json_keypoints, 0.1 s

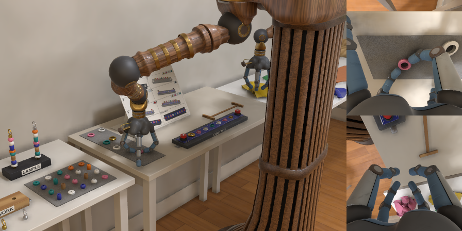R 318 -496 146, 0 0 -100, 37 -93 0, 42, tips 0 -31 179, 31 1 179, 0 31 179, -31 0 179. L 492 317 5, 0 0 -100, 78 62 0, 36, tips 0 28 163, 146 0 157, 0 -27 163, -146 0 157. Base. Camera -726 1727 942, 55 -75 -38, -81 -59 1
{"right": {"points": [317.8, -496.0, 266.4, 306.4, -467.8, 146.3, 329.2, -525.0, 146.5], "thumb": [0.0, -30.5, 178.5], "index": [30.6, 0.5, 178.6], "middle": [0.1, 30.7, 178.6], "ring": [-30.5, 0.1, 179.0]}, "left": {"points": [491.7, 317.8, 124.8, 513.4, 334.6, 4.8, 470.0, 300.0, 4.9], "thumb": [0.0, 28.4, 163.0], "index": [145.8, -0.3, 157.3], "middle": [0.1, -26.7, 163.2], "ring": [-145.9, 0.1, 157.5]}, "base": [0.0, 0.0, 0.000]}

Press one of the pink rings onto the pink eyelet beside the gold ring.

{"right": {"points": [317.8, -496.1, 266.4, 306.5, -468.0, 146.3, 329.1, -524.8, 146.4], "thumb": [0.0, -29.8, 178.5], "index": [31.5, 1.0, 179.0], "middle": [0.2, 30.8, 178.6], "ring": [-30.1, 0.2, 178.9]}, "left": {"points": [491.8, 317.9, 125.0, 505.9, 328.6, 4.9, 477.9, 306.2, 5.0], "thumb": [0.0, 23.6, 162.9], "index": [145.5, -0.3, 157.7], "middle": [0.1, -21.2, 163.2], "ring": [-146.0, 0.1, 157.4]}, "base": [0.1, 0.0, 0.000]}
